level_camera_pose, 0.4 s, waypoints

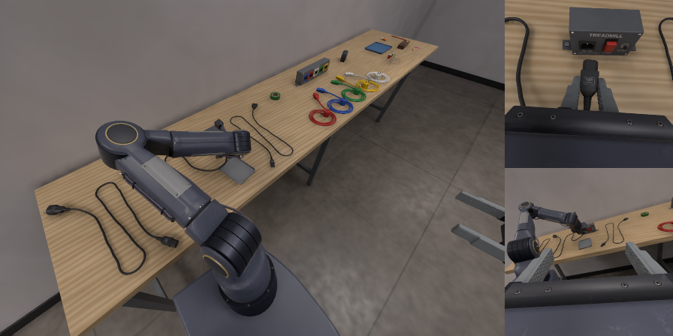R 429 363 171, -72 7 69, 69 19 70, 110. L -136 591 572, -43 71 56, 79 0 61, 24. Camera 648, 0 78 62, 100 0 0
R607591293428507569569519570110 L466648393457571556579500561024

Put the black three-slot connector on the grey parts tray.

R608591293428507569569519570110 L468645391459571558582500558000
